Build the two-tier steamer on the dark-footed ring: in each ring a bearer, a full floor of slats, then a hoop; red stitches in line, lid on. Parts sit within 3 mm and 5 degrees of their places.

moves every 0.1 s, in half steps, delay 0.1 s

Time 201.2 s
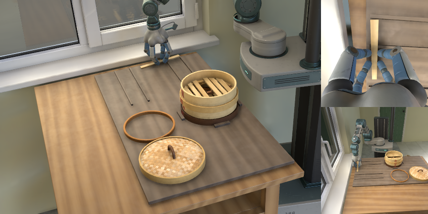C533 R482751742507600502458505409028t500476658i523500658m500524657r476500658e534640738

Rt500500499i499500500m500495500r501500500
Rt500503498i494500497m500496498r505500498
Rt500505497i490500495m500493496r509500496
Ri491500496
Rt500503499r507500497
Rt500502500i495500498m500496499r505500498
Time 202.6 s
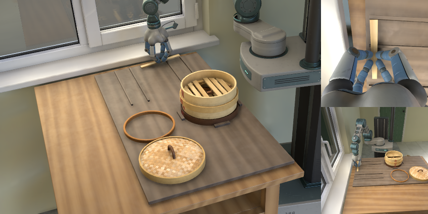C533 R483749741507600502457505410018t500481656i518500656m500518655r481500656e534640738

R530416434501528502500e560456478
R544404409501540502500e569452471
R551406389500550500500
R555416380500554500500
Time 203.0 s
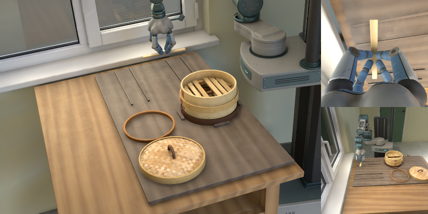C533 R490731726505600502437504423018t500481656i518500656m500518655r481500656e546631733

R556440377500556500500
R558464375500556500500
R558484375500556500500
R558496375500556500500
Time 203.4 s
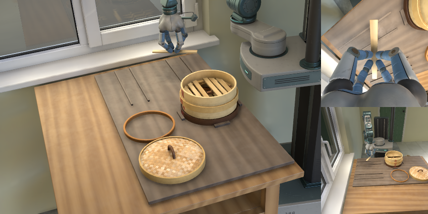C533 R501720700504600501411503454018t500481656i518500656m500518655r481500656e558624727

R558500375500556500500
R558500375501556502500
R558500375501556502500
R558502377499556502500e489508451
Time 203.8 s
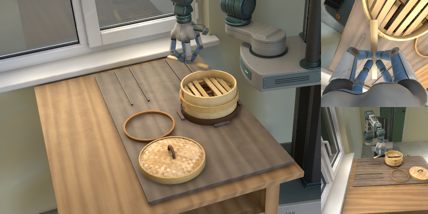C533 R513719674502600500400502494018t500481656i518500656m500518655r481500656e559623720

R556502377499554502500e487512443
R554500384499552502500
R545500397498546501500
R536500420500538500500
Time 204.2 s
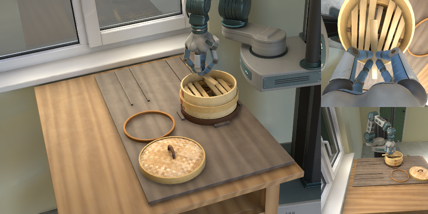C533 R525720648500600500405500532018t500481656i518500656m500518655r481500656e556625708

R524500452500524500500
R512500474498512501500
R504500491
hold
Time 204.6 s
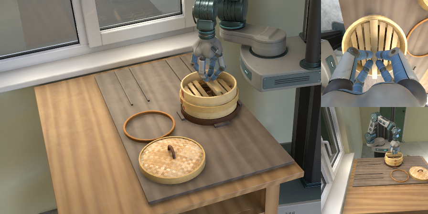C533 R529720639500600500411500546018t500481656i518500656m500518655r481500656e554626700

hold
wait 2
R500502500
R500506500500502500500
R500514500
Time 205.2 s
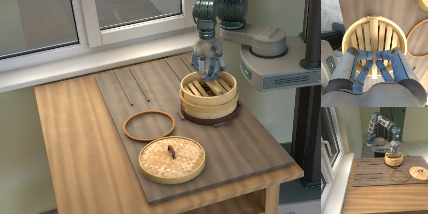C533 R529720639500600500411500546018t500481656i518500656m500518655r481500656e554626700

R500524500
R500532500
R500536500
R501534502
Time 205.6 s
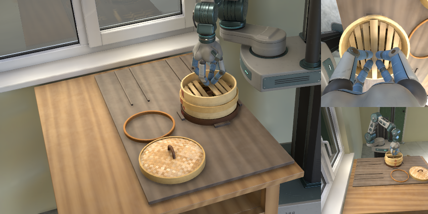C533 R529724639500600500412500547018t500481656i518500656m500518655r481500656e553627698

R500528500
R500518500
R500510500
hold
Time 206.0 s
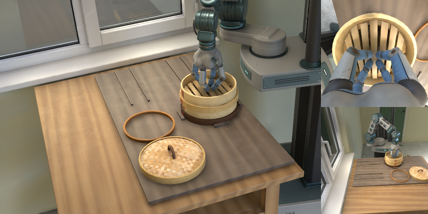C533 R529730639500600500412500547019t500481656i517500656m500518655r481500656e552628696

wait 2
Rt500502499i496500498m500497499r504500498
Rt500498500i502500500m500502500r499500500
Rt500493501i508500501m500508501r493500501
Rt500492502i510500502m500510502r491500502
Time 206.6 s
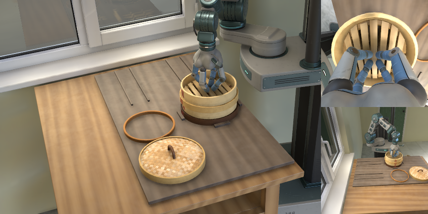C533 R529731639500600500412500547020t500480656i518500656m500519655r481500656e552628696

hold
Ri505500501m500504501
Rt500499500
Rr499500500
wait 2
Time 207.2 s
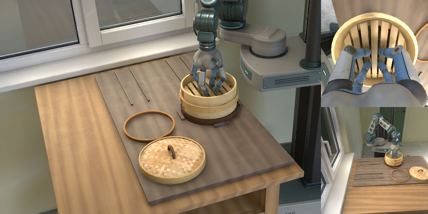C533 R529731639500600500412500547036t500472658i528500658m500528657r473500658e552628696

R500490500t500488500i511500500m500512500r488500500
R498478501t500476500i523500500m500523500r476500500
R496458499500498500500t500470500i533500500m500533500r467500500
R488448495500490500500t500465500i537500500m500537500r463500500
R469456485500474500500
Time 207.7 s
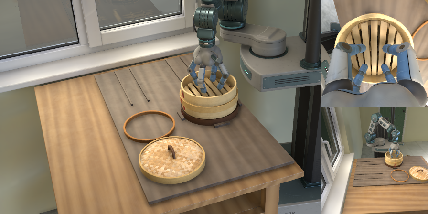C533 R529726639500600500411500546079t500450658i548500658m500548658r452500658e553627698

R446474475502456499500t500486499i515500499r485500499
R420490465502436499500
R404498457500420500500
R395500456498412501500e441536443
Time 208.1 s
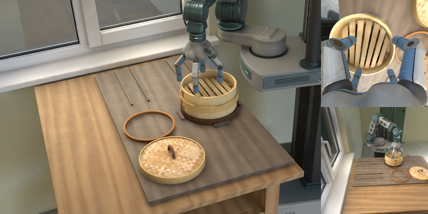C533 R518720634500600500402500517129t500426657i574500658m500574658r426500658e548628694

R392502454499410502500e441540443
R391504455501410502500e438544440
R392506452501410502500
R399522457499416502500
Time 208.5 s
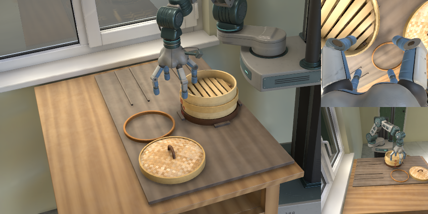C533 R495720625501600500411501454130t500426657i574500658m500574658r426500657e535636682

R411538462499426502500
R436556471499446502500
R459570480499466502500
R481570491499484502500
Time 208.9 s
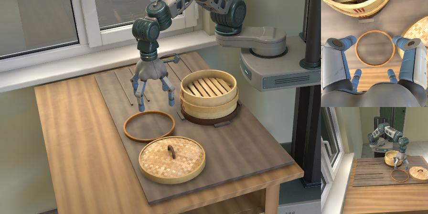C533 R477727617501600500447501415130t500426657i574500658m500574658r426500657e523647670

R495562497501494502500
R500542500
R502522499
R500508500
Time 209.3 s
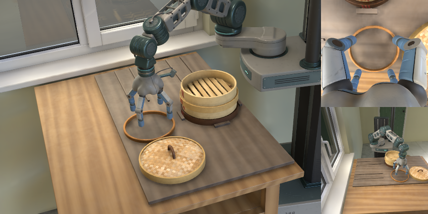C533 R474740616500600501454501411130t500426657i574500658m500574658r426500657e520652667

hold
hold
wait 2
R496504501
R490512501
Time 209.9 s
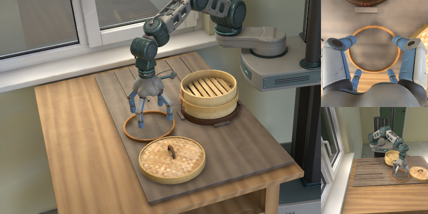C533 R474741616500600500454500411130t500426657i574500658m500574658r426500657e520653667

R485524500
R485536498e488528495
R489542499
R496542501
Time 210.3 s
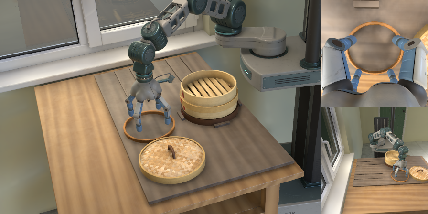C533 R471746616500600500454500411130t500426657i574500658m500574658r426500657e517656665

R500530500
R502516499
hold
hold
